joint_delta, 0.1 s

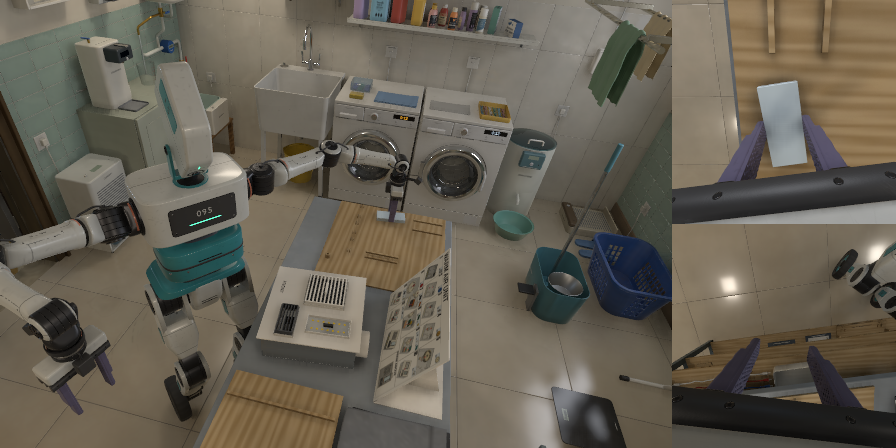R joints 129 65 -122 93 -74 94 0, 451 -411 188, 0 0 -100, -41 91 0, 71. L joints 85 99 -101 42 -77 80 -10, 160 812 28, 0 0 -100, 75 -66 0, 53. Torso joints 362. Base. Camera 1150 -323 1105, -61 51 -61, 60 80 7

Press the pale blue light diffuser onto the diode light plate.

L498512559518456535513490 B500500500
